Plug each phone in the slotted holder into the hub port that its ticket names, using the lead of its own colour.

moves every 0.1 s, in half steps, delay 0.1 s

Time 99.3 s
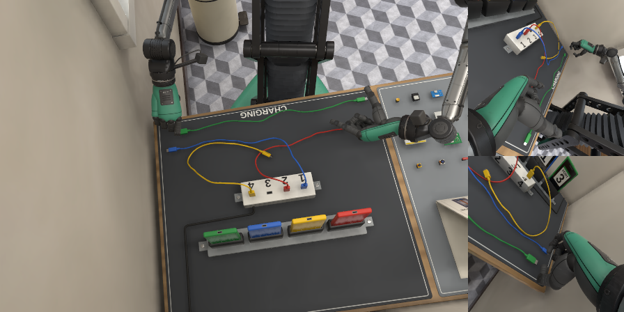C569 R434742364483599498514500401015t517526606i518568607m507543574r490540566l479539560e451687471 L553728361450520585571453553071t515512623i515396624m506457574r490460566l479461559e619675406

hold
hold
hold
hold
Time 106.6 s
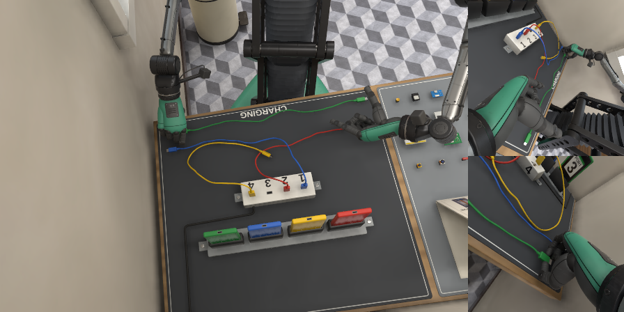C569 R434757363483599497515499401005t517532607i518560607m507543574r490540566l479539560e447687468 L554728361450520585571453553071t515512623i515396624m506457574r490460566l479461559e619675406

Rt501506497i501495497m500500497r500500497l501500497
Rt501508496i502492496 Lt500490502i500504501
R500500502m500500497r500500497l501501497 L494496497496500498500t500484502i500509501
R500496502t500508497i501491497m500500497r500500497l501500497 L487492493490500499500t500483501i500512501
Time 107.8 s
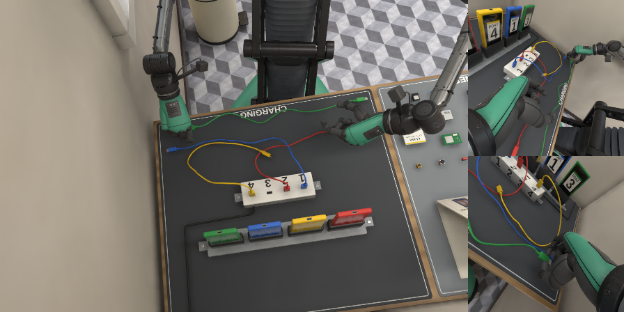C569 R444746359499600504523504403004t518533606i518560608m507544565r491540558l479540552e441688463 L541721353452552571568471567023t515477624i515423626m506457574r490460566l479461559e621673407

R560466472517484466500t500506497 L452472476459500494500t500497500i500507500
R560466472517484466500t500507497i501492496r499501499l500501499 L452472476461500494500t500497499i500506499e499496490
R560468472517484466500t500506497i501493496m500501499r500501499 L452474476459500494500t500501500i500503500e497498488
R562470470517484466500r500502499 L452474476459498494500t499500500
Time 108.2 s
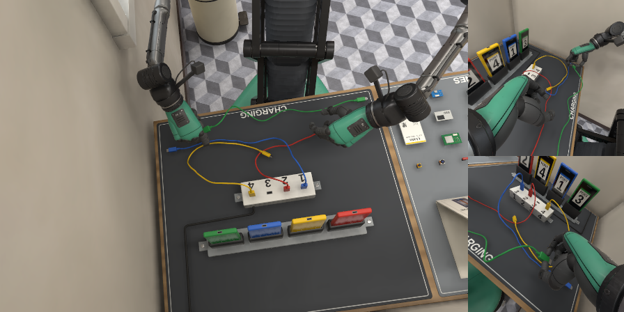C569 R457740353521596517535508407004t518533606i518560608m507545563r490541557l478541552e438690450 L531716348456572553568488572013t515473624i515433626m506457574r490460566l479461559e621673405

R562470470517484466500t500503499i501496498 L452474478459498494500
R564472470515484466500 L452474478461500494500t500499500
R564476470515484466500m500499501 L452476478461500494500
R565478468517484466500e533502427 L452476478459500494500
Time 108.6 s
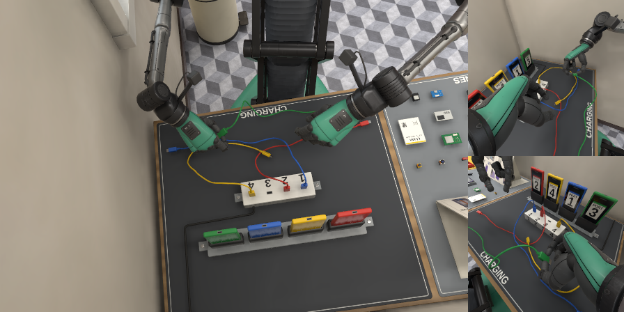C569 R471733347541586531548508413005t518533606i518560608m507546563r490543556l478542551e440691436 L521712342459586530568506573013t515473624i515433626m506457574r490460566l479461559e618674403

R565478468517484466500r500500501 L452476478459500494500
R569478468517484466500 L456478480463500493500
R569478468517484466500e515484426 L462480483467500495500
R565480468515486466500e503476427 L471484487473500494500
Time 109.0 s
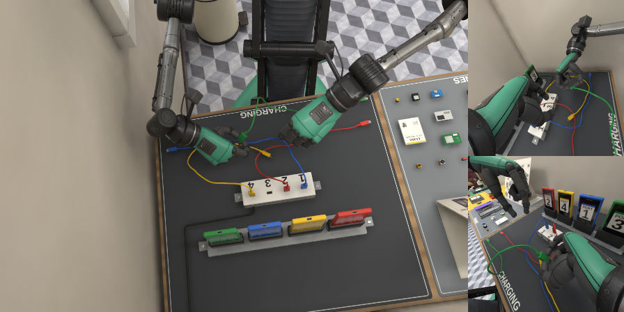C569 R485728341556570546560505420005t517533606i518560608m507545564r490543557l478542551e446691421 L511707337464593506569523569013t515473624i516433626m506457574r490460566l479461559e613678401

R558484473513488471500t500504498i500495497e500472432 L479490490482500498500
R550486477512490475500t501505498i501494497r500500499e507472441 L487492493490498499500
R537490483508492483500t500506497i501493496m500500499e512480455
R521494488505496489500t501507497i502492496e512488473
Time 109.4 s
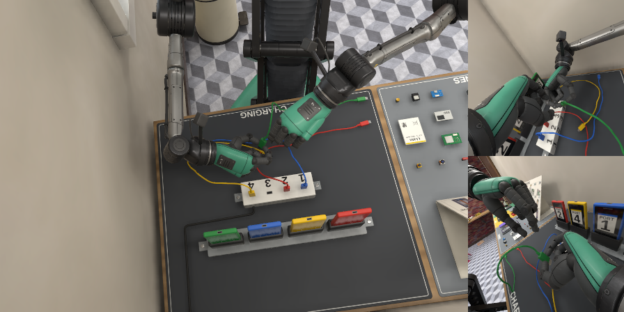C569 R498724336564552558568498426004t517533606i518560608m507545564r490543557l478542551e447685406 L507705334466594492569531565013t515473624i516433626m506457574r490460566l479461559e609680401

R510496495t500505498i501494497
Rt500503499i501496498
hold
Rm500500501
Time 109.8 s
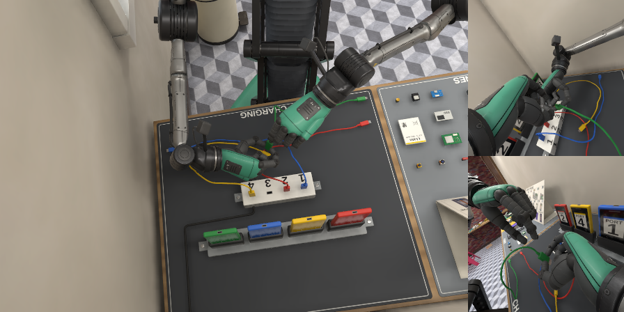C569 R501722334565547560569497428004t517533606i518560608m507545563r490543556l478541551e449684403 L506705334466594492569531566013t515473624i516433626m506457574r490460566l479461559e609680401

L500500500
hold
hold
hold
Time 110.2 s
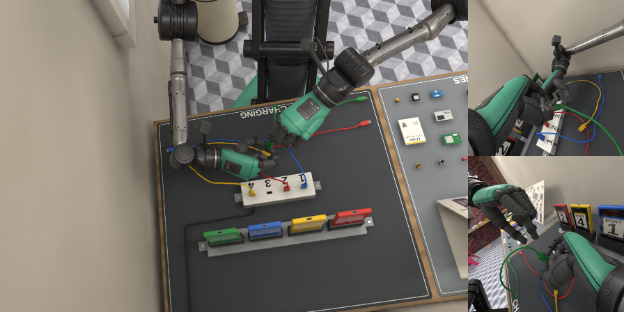C569 R501723334565547560569497428005t517533607i519560608m507545563r490543556l478541551e449684403 L506705334466594492569531566013t515473624i516433626m506457574r490460566l479461559e609680401

hold
hold
hold
hold
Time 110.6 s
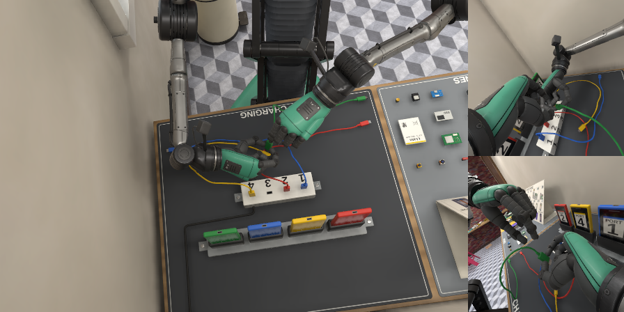C569 R501723334565547560569497428005t517533607i519560608m507545564r490543556l478541551e449684403 L506705334466594492569531566013t515473624i516433626m506457574r490460566l479461559e609680401

hold
hold
hold
hold
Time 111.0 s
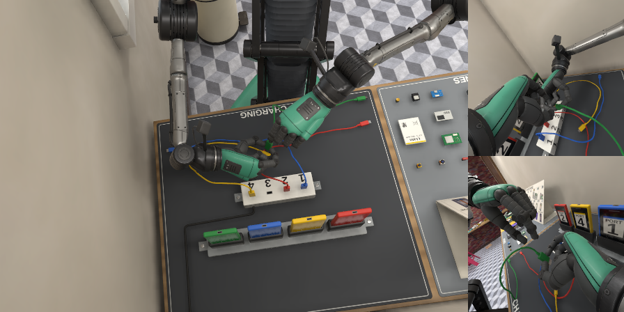C569 R501723334565547560569497428005t517533607i519560608m507545564r490543556l478541551e449684403 L506705334466594492569531566013t515473624i516433626m506457574r490460566l479461559e609680401

hold
hold
hold
hold
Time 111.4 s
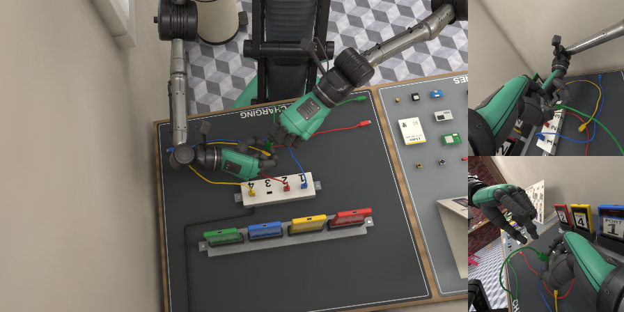C569 R501723334565547560569497428005t517533607i519560608m507545564r490543556l478541551e449684403 L506705334466594492569531566013t515473624i516433626m506457574r490460566l479461559e609680401

hold
L496506500498500500500
L494514501498498502500
L488524501496496502500
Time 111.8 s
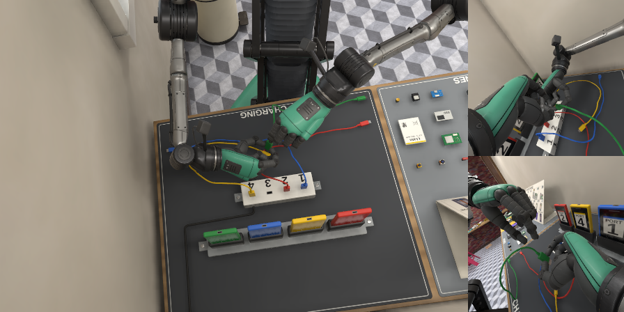C569 R501723334565547560569497428005t517533607i519560608m507545564r490543556l478541551e449684403 L506705334466594492569531566013t515473624i516433626m506457574r490460566l479461559e609680401

L484532503496496504500
L482536502494496505500
L486534499496496504500
L488528499498496502500
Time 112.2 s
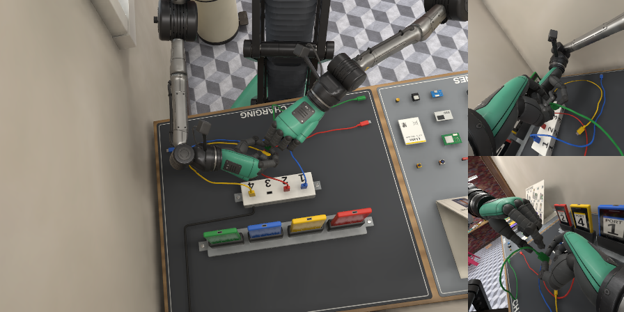C569 R501723334565547560569497428005t517533607i519560608m507545564r490543556l478541551e449684403 L503711334464592488566535566013t515473624i516433626m506457574r490460566l479461559e606683404

L492520499
L494514499
hold
L500502500
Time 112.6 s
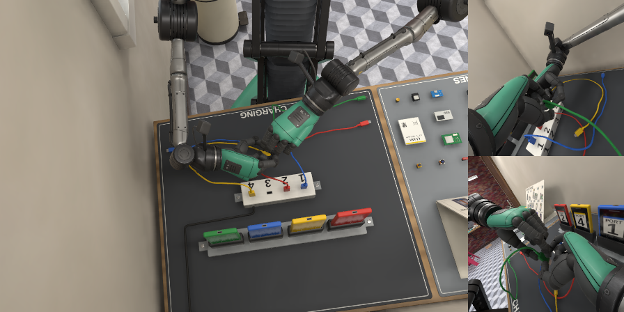C569 R501723334565547560569497428005t517533607i519560608m507545564r490543556l478541551e449684403 L501716334463592487565536567013t515473624i516433626m506457574r490460566l479461559e604685406

hold
L500502500t500495500i500507499
hold
Li500507500
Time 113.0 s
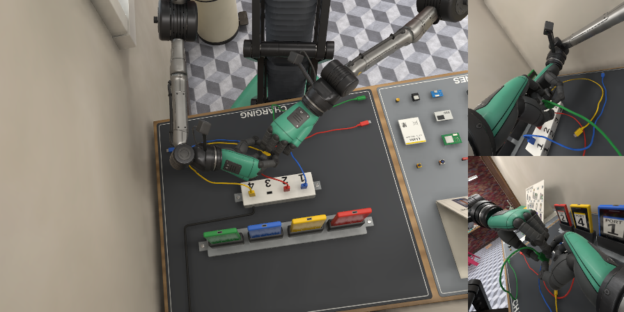C569 R501723334565547560569497428005t517533607i519560608m507545564r490543556l478541551e449684403 L501716334463592487565536567013t515473624i516433626m506457574r490460566l479461559e603685406

L500498500t500496500i500505500
Lt500496500i501505500
Lt500496500i501506500
Lt500496500i501505500
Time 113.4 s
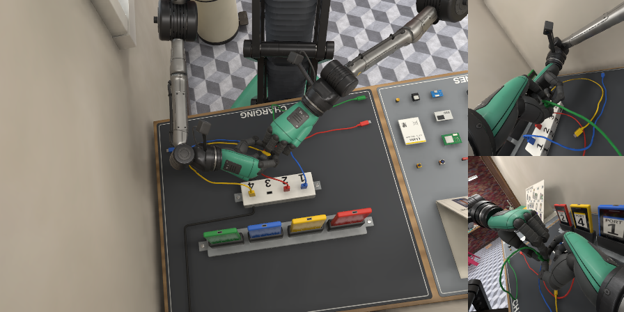C569 R501723334565547560569497428005t517533607i519560608m507545564r490543556l478541551e449684403 L501716334463592487565536567002t515466624i516443626m506457574r490460566l479461559e603685406

Lt500499500i500502500
Lt500494498i501506497m500500499
Lt501489496i502511495m500500497r500500497l500500498
Lt501485495i502515494
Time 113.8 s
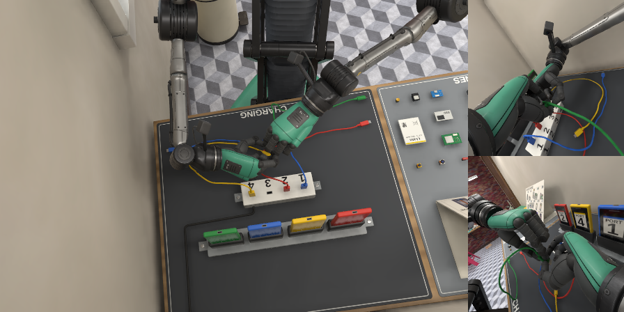C569 R501723334565547560569497428005t517533607i519560608m507545564r490543556l478541551e449684403 L501716334463592487565536567000t515465625i516444626m506457574r490460566l479461559e603685406

Lm500500497r500500497l501500497
Lm500500497r500500497
Lm500500497r500500497l501499498
Lm500500497r500500497l500500498
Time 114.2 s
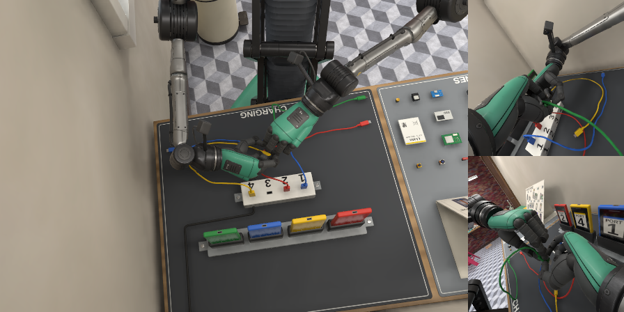C569 R501723334565547560569497428005t517533607i519560608m507545564r490543556l478541551e449684403 L501716334463592487565536567000t515463624i516445626m506456570r490460562l479461556e603685406

hold
Lm500500497r500500497l500500498
Rt500502500i500498499 Lt501488496i502513495m500500497l500499498
Rt500500499i500499500 Lt501489496i502512495m500500497r500499498l500499498
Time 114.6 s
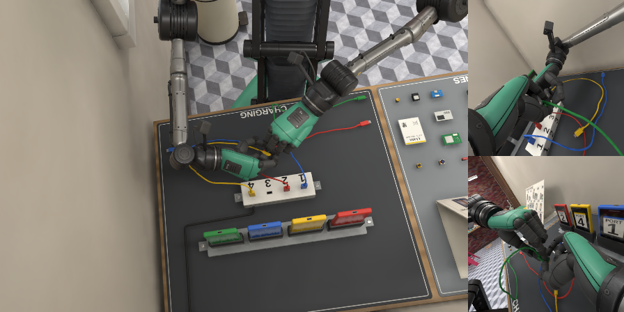C569 R501723334565547560569497428005t517533607i519560608m507545564r490543556l478541551e449684403 L501716334463592487565536567000t515464624i516445626m506456567r490460559l479460554e603685406

Rt500499500i500501500 Li502511496m500500497l500499498
Rt500498500i500502500 Lt501490497m500499498r499499499
Rt500497500i500503499 Lr499499499l500499499
Rt500497501i500503500 Li502510496m500499499
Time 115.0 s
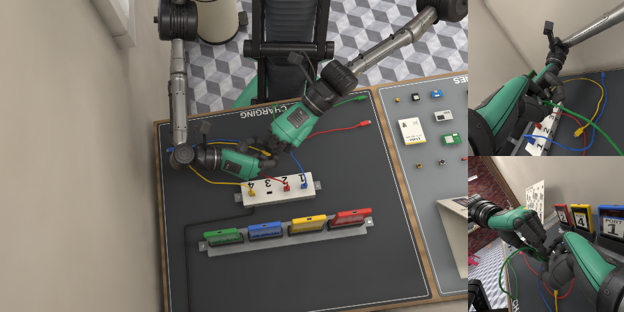C569 R501723334565547560569497428006t517531607i518561608m507545564r490543556l478541551e449684403 L501716334463592487565536567000t515464624i516445625m507456564r490459557l479459552e603685406

Rt500495500i499507500m500499504r500499502l500500502 Lr500499499
Rm500499507r500498506l500499503
Rt500497499m500499507r500499505l501498506
Rm500500506r500499503
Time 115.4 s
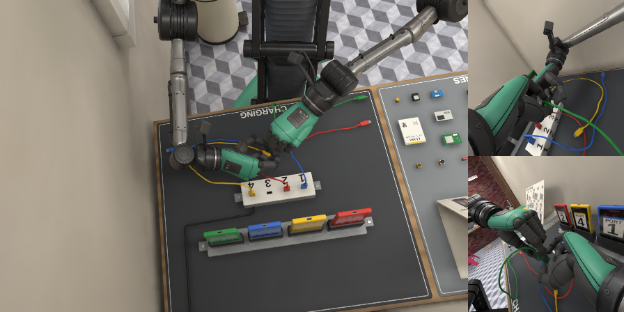C569 R501723334565547560569497428014t517526607i518567608m507543567r490542558l478541553e449684403 L501716334463592487565536567000t515464624i517445625m507455563r490458556l478458551e603685406

R498498498r500500502l500500503
R493496495m499500503r500500502l500500502
R487490487r500500502l500500502
R478484480500502498500r500500502l501499502 Lt502490497r500499499
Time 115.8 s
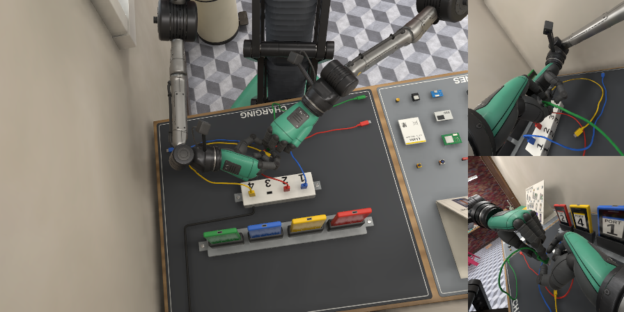C569 R501722334565547560569497428016t517525606i517569608m507543573r490541563l478540557e448683402 L501716334463592487565536567000t515464624i517445625m507455563r490458556l478458551e603685406

R471482471498506498500r500500502 L500500498500498500500
R467488467496512496500 L500502496502494500500i501509497
R469494465491520495500r500499501 L499506492504488500500
R471502465487528493500r500499501 L499508488508480499500
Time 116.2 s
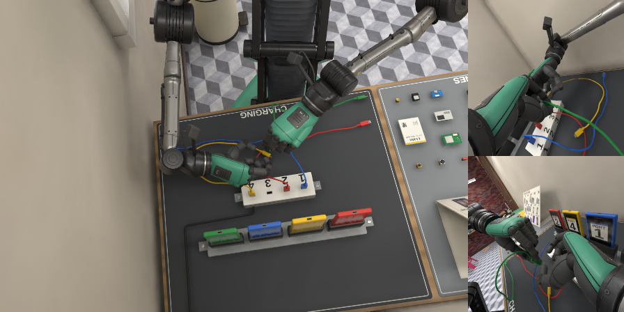C569 R496720330567547558567496426016t517525606i517569608m506543574r490541565l479539559e447681399 L501717334463592487564536568000t515464624i517445625m507455563r490457556l478458551e603686406

R471508467485532491500 L498512482510474497500
R471512467483536492500 L498514480514468497500
R473514466483536492500 L498516476514464497500
R475514466483536492500 L500518476514462497500
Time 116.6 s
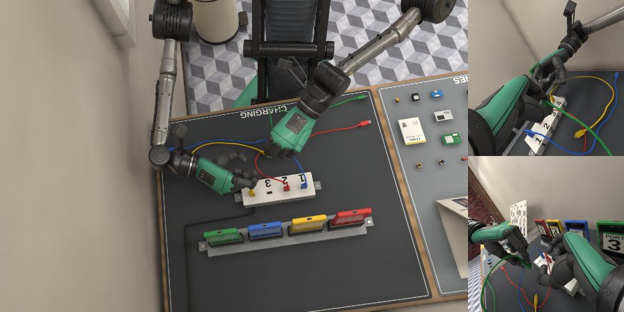C569 R490721321580548535548484414016t517525606i517569608m506543574r490540566l479539559e446683403 L501719330466593487551529581000t515464624i516445626m507455563r490457556l478458551e595690410

R475514466483536490500 L498518476514464497500e443514509
R475514466485538489500 L498518476514464497500e455506494
R475514466485538491500 L498516476514464497500e464502481
R477512466483536492500 L498516476514464497500e468498475
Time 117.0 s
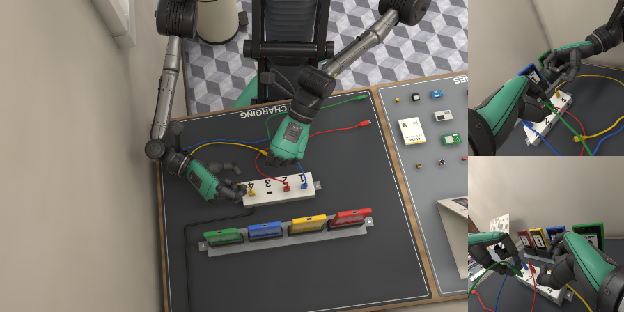C569 R485724314588545512526473407016t517525606i517569608m506543574r490540566l479539559e449686408 L501723326471595489532521592000t515464624i516445626m507455563r490457556l478458551e584693412

R479514468483534492500 L500518474514464497500e467496471
R479512470485532491500 L498518474514464497500e469492467
R484510477489526493500 L497522472514466497500e470488461
R488506483494518497500 L497524468512468497500e472484456
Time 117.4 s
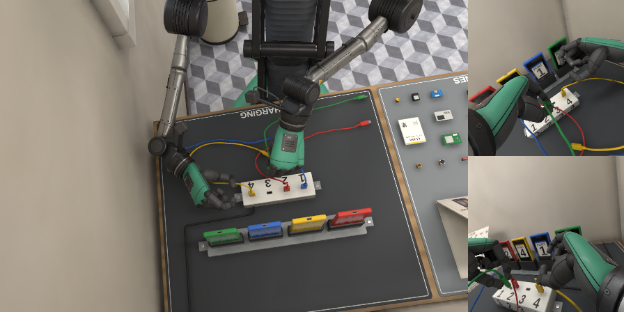C569 R479727305590539482498461408016t517525606i517569608m506543574r490540566l479539559e453688410 L501727320476597492504509599000t515464624i516445626m507455563r490457556l478458551e577692406

R493504491496510498500 L497526466510474497500e476482456
L499526468508478497500e480482456
L499520472506484497500e483484463
L500514480504488498500e486490477
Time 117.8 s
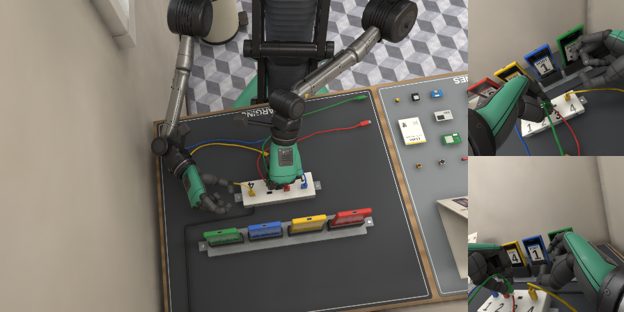C569 R478728303589537472490458410016t517525606i517569608m506543574r490540566l479539559e455688410 L500732314479598495485502599000t515464624i516445626m507455563r490457556l478458551e572689397

L499508490502494500500t501490497i502511496
hold
hold
L500498500
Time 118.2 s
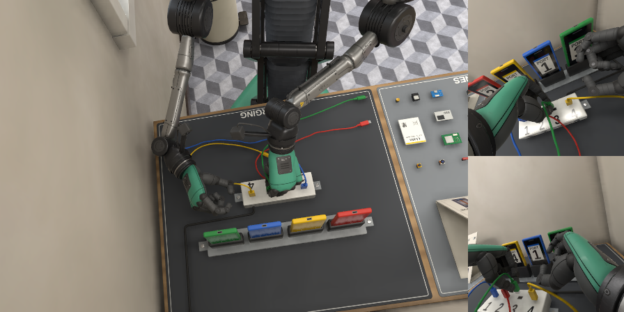C569 R478728303589537473490458410016t517525606i517569608m506543574r490540566l479539559e455689410 L500735311480598495479500598000t515464624i517445626m507455563r490457556l478458551e570687394

R500500500
hold
L500500500
hold
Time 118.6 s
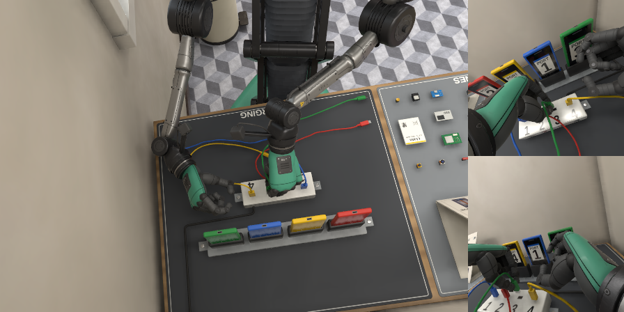C569 R478728303589537473490458410016t517525606i517569608m506543574r490540566l479539559e455689410 L500734311480598495479500598000t515464624i517445626m507455563r490457556l478458551e570687394

hold
hold
hold
hold
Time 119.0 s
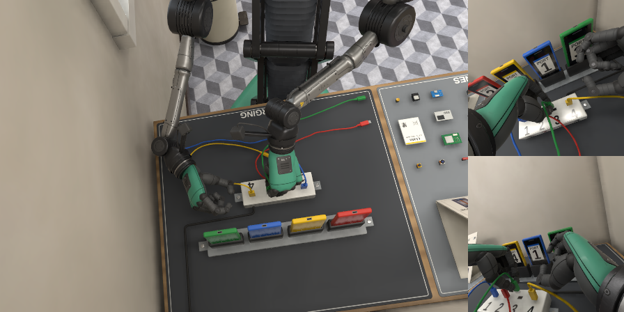C569 R478728303589537473490458410016t517525606i517569608m506543574r490540566l479539559e455689410 L500735311480598495479500598000t515464624i517445626m507455563r490457556l478458551e570687394

hold
hold
hold
hold
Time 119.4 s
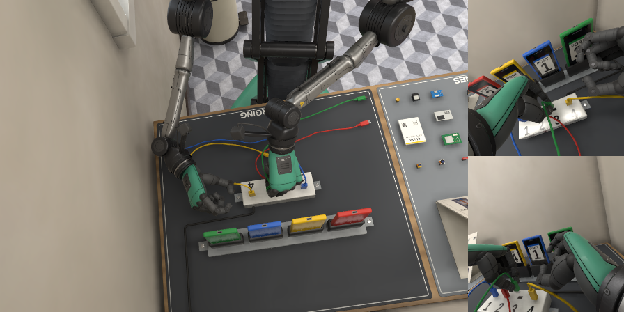C569 R478728303589537473490458410016t517525606i517569608m506543574r490540566l479539559e455689410 L500735311480598495479500598000t515464624i517445626m507455563r490457556l478458551e570687394

hold
hold
hold
hold
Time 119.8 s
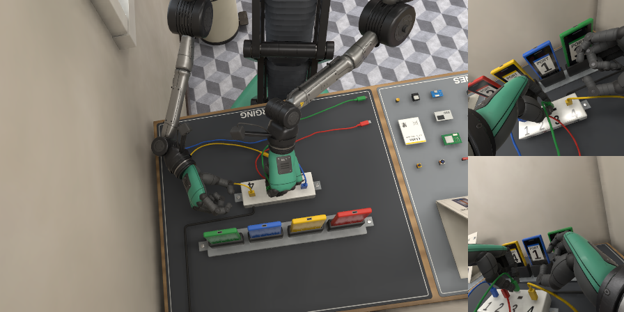C569 R478728303589537473490458410016t517525606i517569608m506543574r490540566l479539559e455689410 L500735311480598495479500598000t515464624i517445626m507455563r490457556l478458551e570687394

hold
hold
hold
hold
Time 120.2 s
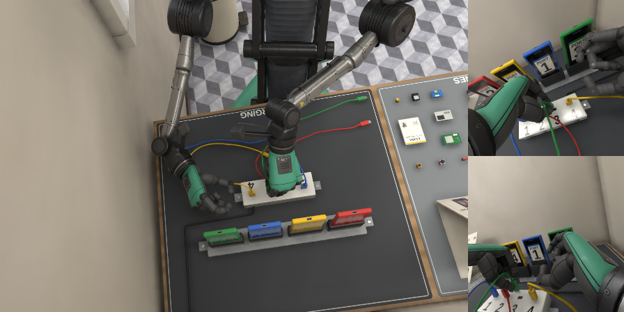C569 R478728303589537473490458410016t517525606i517569608m506543574r490540566l479539559e455689410 L500735311480598495479500598000t515464624i517445626m507455563r490457556l478458551e570687394

L500502500
L500508500502500500500
L500512500
L500512500
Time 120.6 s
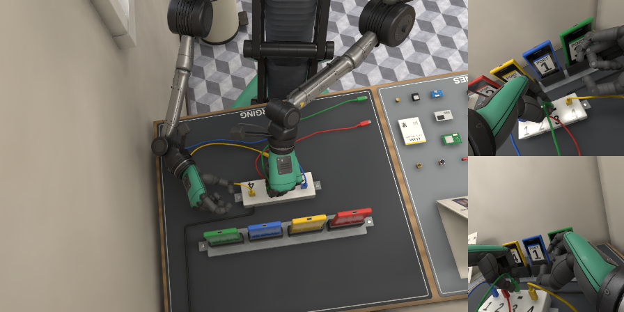C569 R478728303589537473490458410016t517525606i517569608m506543574r490540566l479539559e455689410 L500735311480598496479500598000t515464624i517445626m507455563r490457556l478458551e569687394

L500510502500498500500
L500508502
L502504502500496500500
L502504502
